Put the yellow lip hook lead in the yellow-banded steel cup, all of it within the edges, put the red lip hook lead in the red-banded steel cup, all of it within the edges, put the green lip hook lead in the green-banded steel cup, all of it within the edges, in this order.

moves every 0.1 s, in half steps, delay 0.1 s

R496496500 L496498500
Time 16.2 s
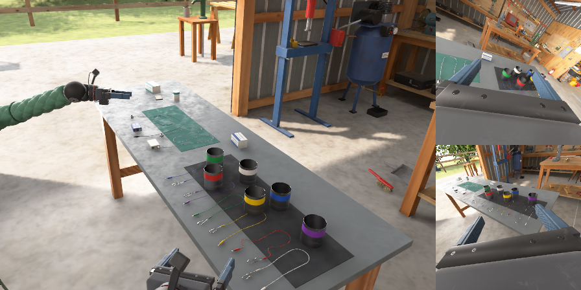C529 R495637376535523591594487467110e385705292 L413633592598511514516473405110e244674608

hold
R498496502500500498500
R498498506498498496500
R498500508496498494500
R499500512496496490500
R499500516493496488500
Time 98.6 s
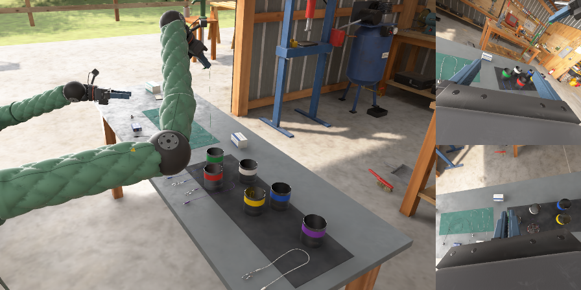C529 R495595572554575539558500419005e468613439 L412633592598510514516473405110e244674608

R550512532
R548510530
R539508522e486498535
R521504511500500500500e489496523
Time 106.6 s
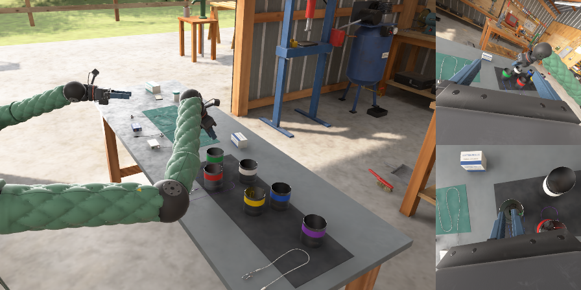C529 R499670575541586529558500419015e468648435 L412633592598510514516473405110e244673608

R477456483
R485476489
R494488492
hold
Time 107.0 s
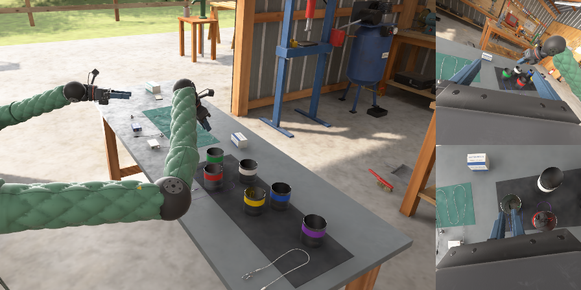C529 R494661572541587529558500419015e469645433 L412633592598510514516473405110e244673608

hold
hold
hold
hold
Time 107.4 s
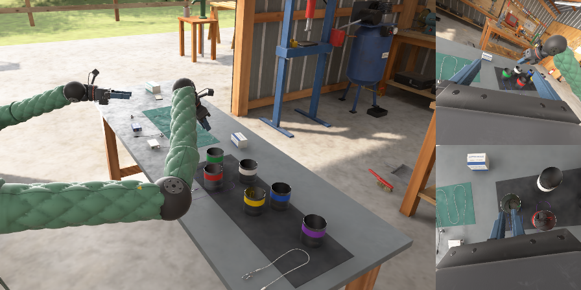C529 R494660571541587529558500419015e469645433 L412633592598510514516473405110e244673608

hold
hold
hold
hold
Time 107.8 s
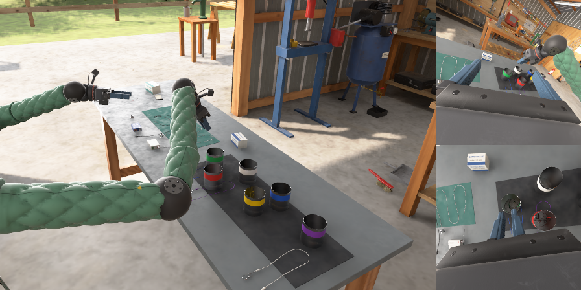C529 R494660571541587529558500419015e469645433 L412633592598510514516473405110e244673608

hold
hold
hold
hold
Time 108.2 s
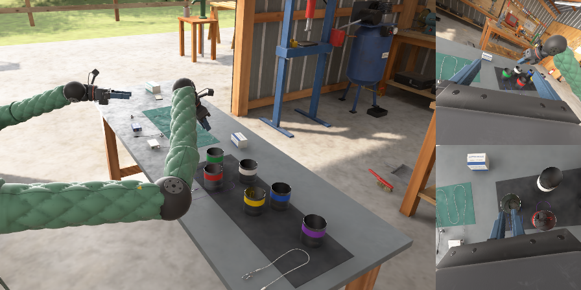C529 R494660571541587529558500419015e469645433 L412633592598510514516473405110e244673608

hold
hold
hold
hold
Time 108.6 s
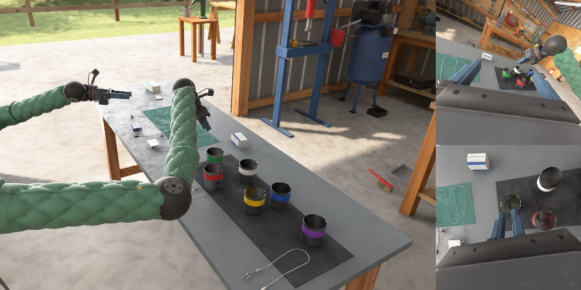C529 R494660571541587529558500419015e469645433 L412633592598510514516473405110e244673608

hold
hold
hold
hold
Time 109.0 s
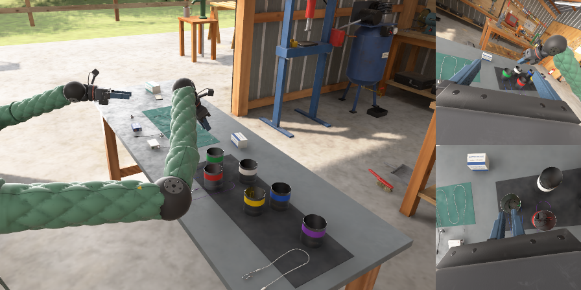C529 R494660571541587529558500419015e469645433 L412633592598510514516473405110e244673608

done
